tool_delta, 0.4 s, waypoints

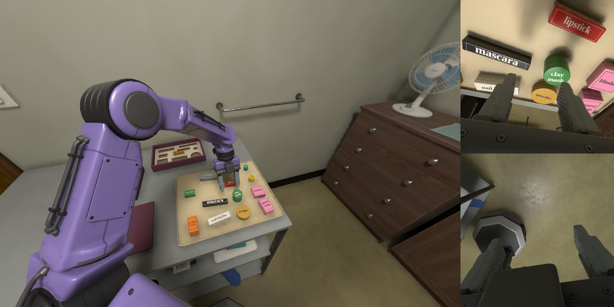R 605 293 127, 0 100 0, 92 0 -40, 94. L -4 508 397, 11 94 -32, 94 1 34, 56. Base. Camera 597, 0 64 76, 100 0 0

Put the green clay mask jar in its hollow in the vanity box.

R500500500 L492533525501495506500 B500500500
